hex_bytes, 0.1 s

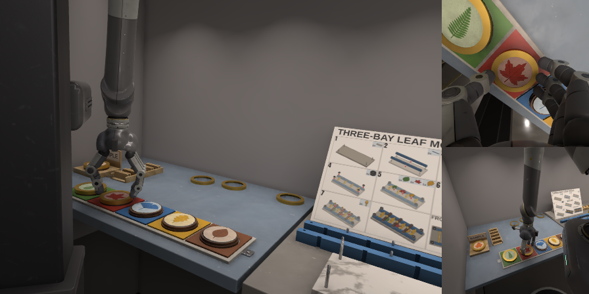R -282 306 868, 0 100 0, 98 0 19, 73, tips 0 -49 176, 30 47 178, 0 48 178, -30 48 178. Base. Camera 358, 1 19 98, 100 -7 0

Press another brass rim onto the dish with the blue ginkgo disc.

8488577CD8008027C67CF800800800800800800800800800800800800800800800
